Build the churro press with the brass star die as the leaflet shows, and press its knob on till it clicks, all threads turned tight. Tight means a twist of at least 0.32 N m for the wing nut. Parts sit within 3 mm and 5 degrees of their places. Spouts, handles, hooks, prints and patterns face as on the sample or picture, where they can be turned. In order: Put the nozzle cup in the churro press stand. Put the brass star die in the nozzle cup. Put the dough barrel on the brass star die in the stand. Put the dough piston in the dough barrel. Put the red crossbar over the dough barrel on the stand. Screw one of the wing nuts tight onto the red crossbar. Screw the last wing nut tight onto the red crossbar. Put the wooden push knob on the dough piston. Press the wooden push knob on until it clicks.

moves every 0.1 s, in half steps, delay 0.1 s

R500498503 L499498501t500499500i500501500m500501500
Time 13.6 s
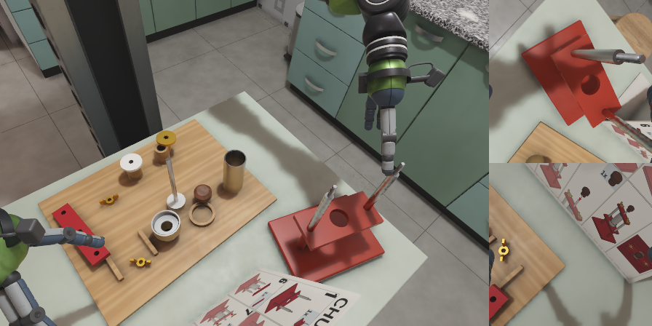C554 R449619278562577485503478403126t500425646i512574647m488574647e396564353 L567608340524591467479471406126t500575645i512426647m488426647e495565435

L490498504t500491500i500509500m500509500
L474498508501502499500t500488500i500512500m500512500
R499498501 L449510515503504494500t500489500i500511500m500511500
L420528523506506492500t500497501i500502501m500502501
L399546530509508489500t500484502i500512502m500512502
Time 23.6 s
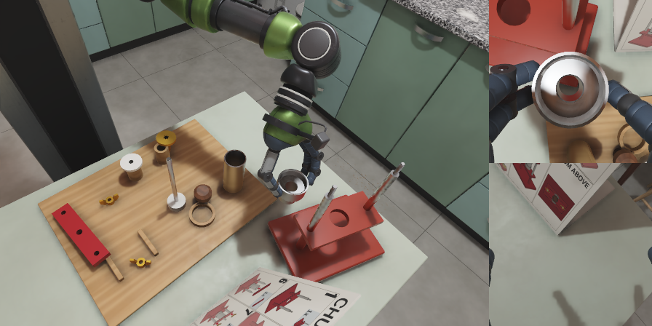C554 R421619238562577485503478402126t500425646i512574647m488574647e368563313 L535626330520590461413499451051t500535645i512468647m488466647e464567404

L594504538
L567504527
L536502515
hold
L503498503
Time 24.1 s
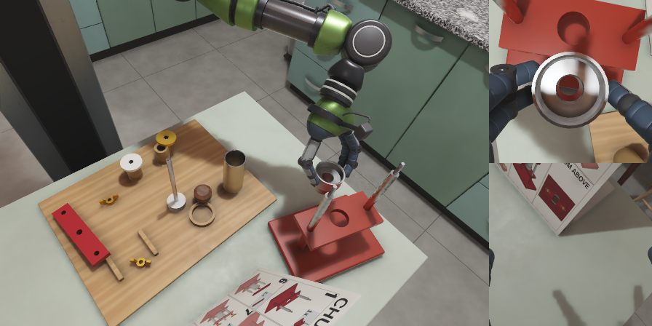C554 R421619238562577485503478403126t500425646i512574647m488574647e368563313 L549627335519590460411499455051t500535645i512468647m488466647e476564401

hold
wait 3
L497498500
hold
hold
hold
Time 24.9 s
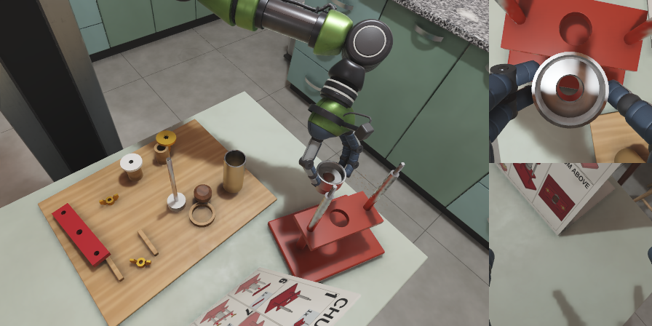C554 R421619238562577485503478403126t500425646i512574647m488574647e368563313 L549627335519590460411499455051t500535645i512468647m488466647e476564401

L505498487
L512498469
L521498450501500499500
L527498439503500497500
L527500436
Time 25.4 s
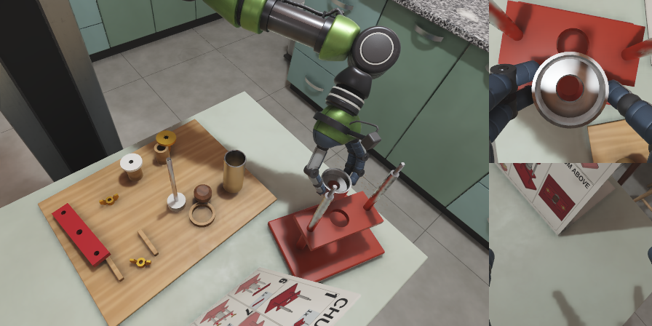C554 R421619238562577485503478403126t500425646i512574647m488574647e368563313 L552627328520590461411500455051t500535645i512468647m488466647e481561397

L524504441
L517510462501500499500
L508516482
L500518497
L499520501
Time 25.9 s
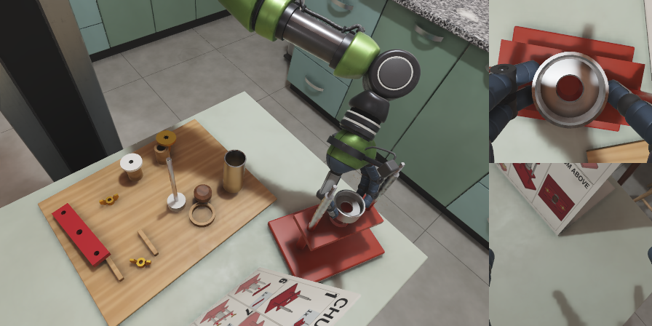C554 R421619238562577485503478403126t500425646i512574647m488574647e368564313 L556630320521590462411501455051t500535645i512468647m488466647e488557391

L499528501
L499536501
L499536501
L499528501
L499516501
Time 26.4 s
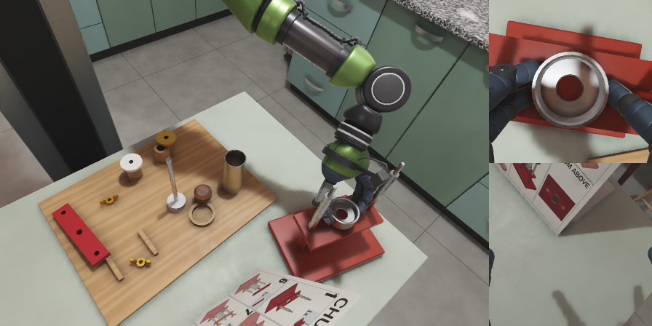C554 R421619238562577485503478403126t500425646i512574647m488574647e368563313 L556637320520590462411501455051t500535645i512468647m488466647e490555390

hold
hold
hold
hold
Lt500492499i500507499m500508499
Lt500501500i500501500m500501500
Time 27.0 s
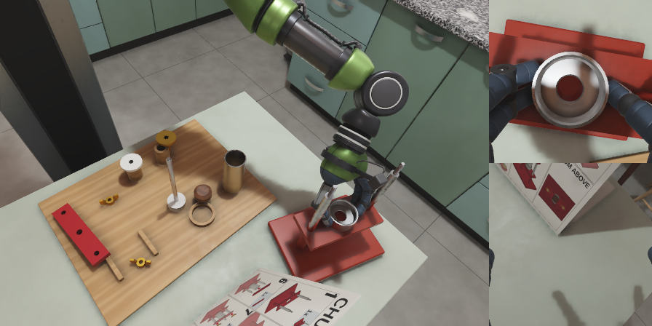C554 R421619238562577485503478403126t500425646i512574647m488574647e368563313 L556638320521590462411502455051t500535645i512468647m488466647e491555389

Lt500501500i500498500m500498500
Lt500502500i500497500m500497500
Lt500503500i500496500m500496500
Lt500504500i500496500m500496500
Lm500495500
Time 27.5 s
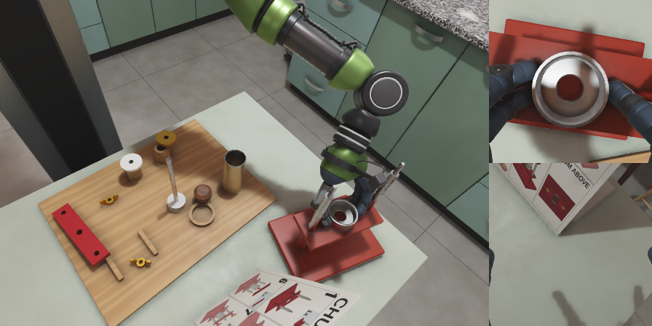C554 R421619238562577485503478403126t500425646i512574647m488574647e368563313 L556638320521590462411501455058t500538645i512464647m488464646e491555389

Lt500504500
Lm500495501
hold
Lt500503500
Lm500497500
L497490503t500503499
L493474510
L485452519m500499500
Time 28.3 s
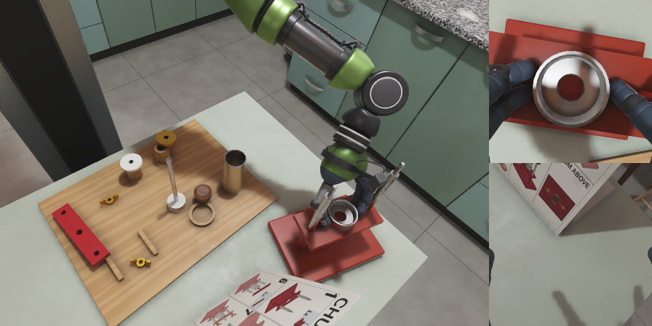C554 R421619238562577485503478403126t500425646i512574647m488574647e368563313 L556638320520590462411501455064t500541645i512462647m488458647e490555390

L478432532m500502500
L459430544503504500500t500498501i500501500m500501500
L436440555506508503500t500492501i500505500m500505500
L413460563510512505500t500497501i500502500m500501500
L396478568511514506500t500492499i500506499m500507499
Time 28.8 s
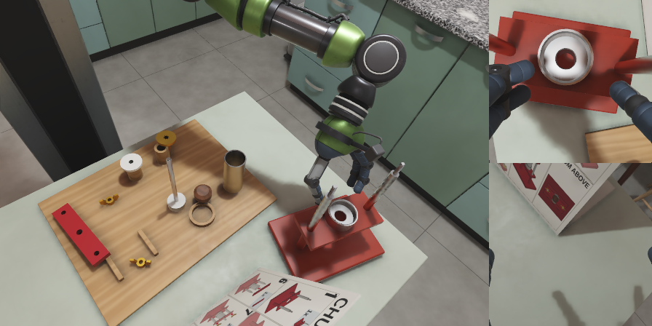C554 R421619238562577485503478403126t500425646i512574647m488574647e368564313 L548625328519591463410502457059t500539645i512464647m488461647e476563399

L386494569513516505500t500501500i500498500m500502500
L382504567514518506500i500497500m500501500
L381510566514520506500
L382516567515520505500
L382520564515518505500
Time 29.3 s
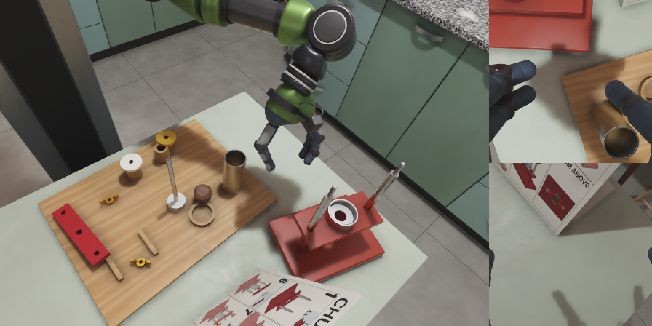C554 R421619238562577485503478403126t500425646i512574647m488574647e368563313 L523624343511595471405502469058t500538645i512463647m488463646e456569409

L382524564515518505500
L382526562514518503500
L384530563514518503500
L384532563514518503500
L384534563516518502500
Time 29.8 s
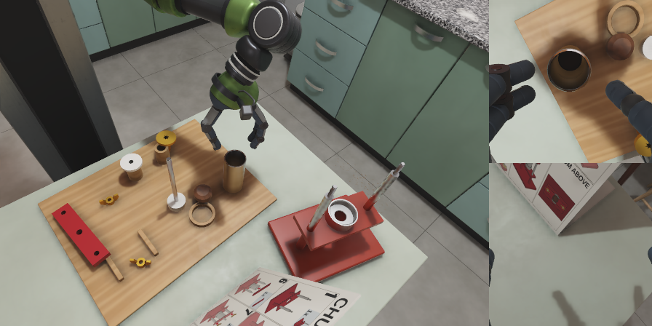C554 R421619238562577485503478403126t500425646i512574647m488574647e368563313 L497630357506598480402503483059t500539645i512463647m488463646e438569421

L384536560516518502500
L385538559516518502500
L388542559516518502500
L392546558513516502500
L408548548510512502500
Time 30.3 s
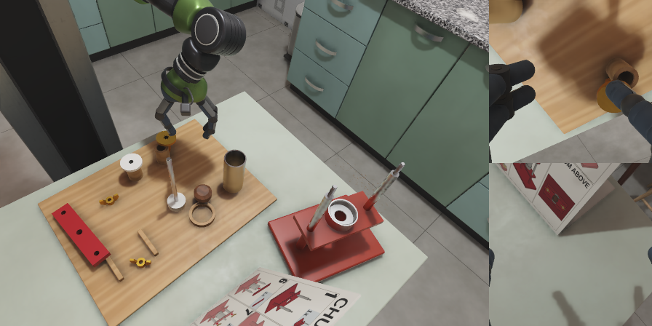C554 R421619238562577485503478402126t500425646i512574647m488574647e368563313 L471639370503600492400503497059t500539645i512463647m488463646e426565436

L434546535506508500500
L463534522
L483520511
hold
hold
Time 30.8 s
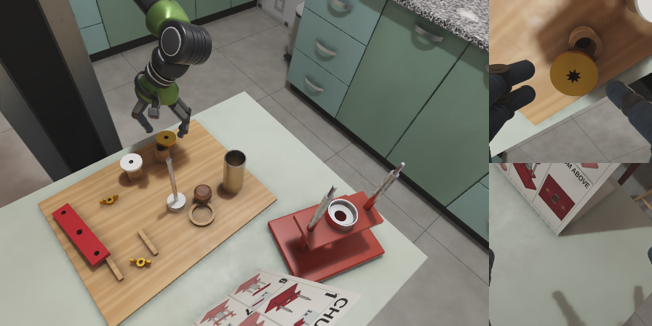C554 R421619238562577485503478403126t500425646i512574647m488574647e368563313 L460646376503600495400503502059t500539645i512463647m488463646e424563442

hold
hold
L500508503497494506500
L498520504495488510500
L500532506495486513500
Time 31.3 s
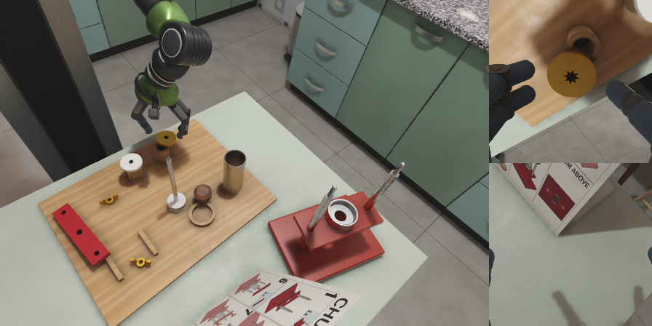C554 R421619238562577485503478403126t500425646i512574647m488574647e368563313 L460648376500600494400500499059t500539645i512463647m488463646e424563441

L500536506497488511500t500496500i500504500m500504500
L500532503t500495500i500505500m500505500
L499524501i500505500
L499514501t500495500i500505500m500505500
L500506503t500495500i500505500m500505500
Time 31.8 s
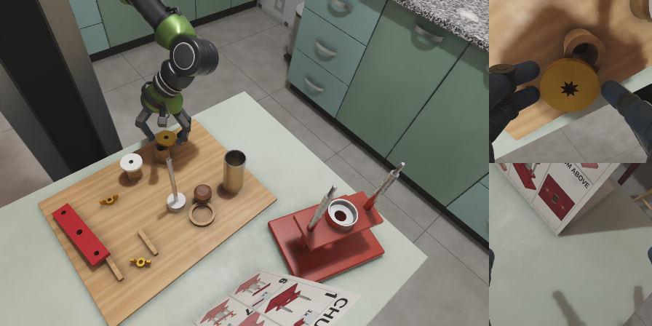C554 R421619238562577485503478402126t500425646i512574647m488574647e368563313 L460654376496600493400495493049t500534645i512468647m488468646e424564437

Lt500495500i500505500m500505500
Lt500499500i500505500m500501500
Li500501500
Lt500496499i500502499m500503499
Lt500492499i500504499m500506499
L499496501t500490498i500506499m500507499
L499482501
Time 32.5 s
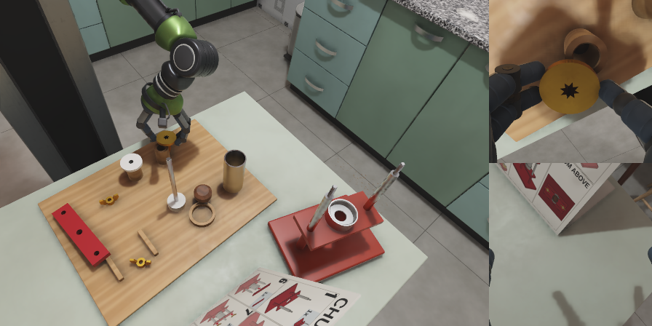C554 R421619238562577485503478402126t500425646i512574647m488574647e368563313 L460655376496600493400495493043t500530645i512471647m488470646e424564437

L501460501500496500500i500508498m500508498
L509428497501488499500
L517402492501478499500
L530390483503468500500
L540390476503460500500
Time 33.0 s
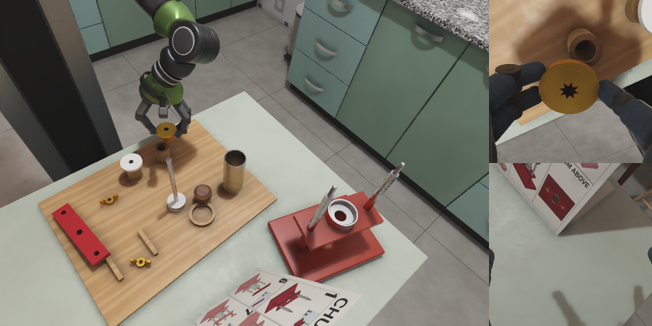C554 R421619238562577485503478403126t500425646i512574647m488574647e368563313 L462641375497600493401496485042t500530645i512472646m488471646e420563439

L553396469506454500500
L562402464506452500500
L569408460506454500500
L575414457503454500500
L579422456503454500500
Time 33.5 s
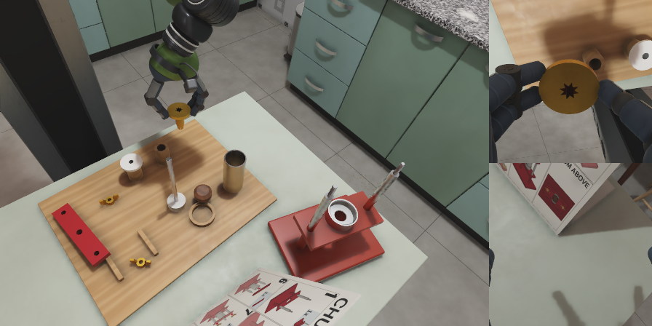C554 R421619237562577485503478402126t500425646i512574647m488574647e368563313 L475619368499600496412497453042t500530645i512472646m488471646e425565432

L582426453503452500500
L586434452503452500500
L591438448503454500500
L594444445503454500500
L595450443503454500500
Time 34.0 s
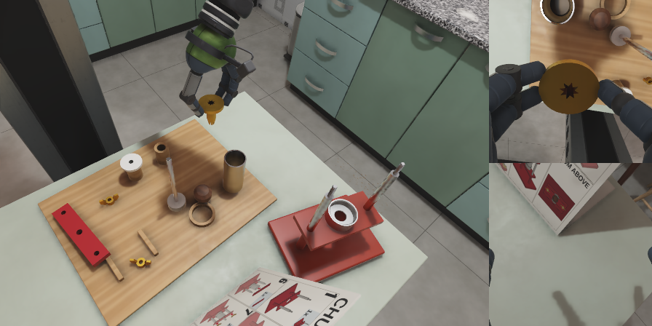C554 R421619238562577485503478403126t500425646i512574647m488574647e368563313 L494604357499600498434498425042t500530645i512472646m488471646e440569420

L598456443501452501500
L599462442501452501500
L602470442500454500500
L605478439500458500500
L611486437500466500500
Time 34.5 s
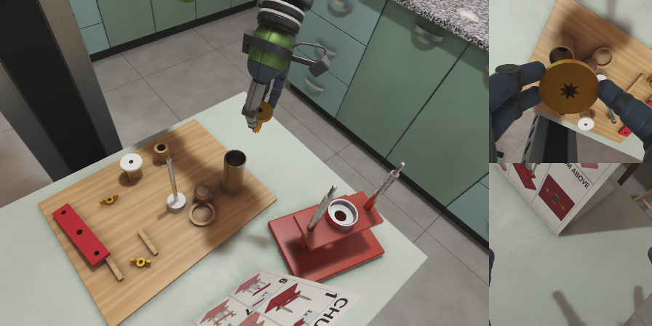C554 R421619238562577485503478403126t500425646i512574647m488574647e368563313 L516596343498600500465499406042t500530645i512472646m488471646e458568406

L614496434500476500500
L614508434
L612522435
L608542440
L601560444
